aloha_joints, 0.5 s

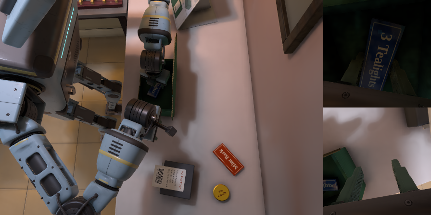R joints 97 53 -83 126 75 -89 80, 409 -216 139, 10 0 -99, -14 -99 -2, 50. L joints 94 15 -101 104 71 -80 164, 376 11 20, 0 0 -100, 95 -31 0, 44. Torso joints 455. Base. Camera 524 -400 1005, -11 29 -95, 99 10 -9
[1.643, 0.268, -1.762, 1.822, 1.232, -1.390, 2.864, 0.40, 1.695, 0.926, -1.456, 2.198, 1.315, -1.559, 1.403, 0.46, 0.455, 0.000, 0.000, 0.000]

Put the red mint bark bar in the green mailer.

[1.645, 0.269, -1.759, 1.825, 1.235, -1.393, 2.866, 0.53, 1.695, 0.926, -1.456, 2.198, 1.315, -1.559, 1.404, 0.46, 0.455, 0.000, 0.000, 0.000]
